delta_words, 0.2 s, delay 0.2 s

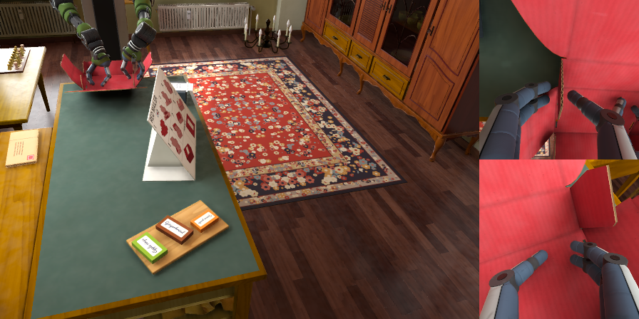R -669 919 1766, -12 78 -61, -99 -12 4, 34, tips 0 -26 145, 12 25 147, -12 24 146. L -478 867 1756, -4 100 3, -97 -3 -23, 26, tips 0 21 146, 12 -21 147, -12 -22 147. Base. Camera 942, 4 61 79, 100 -6 0

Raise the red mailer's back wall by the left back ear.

R left 5 down 18 away 3 tipaway 1 tipleft 1 open 12t500490502i500500500m500503502 L left 1 down 16 near 1 close 15t500492500i500508500m500508500 B500500500
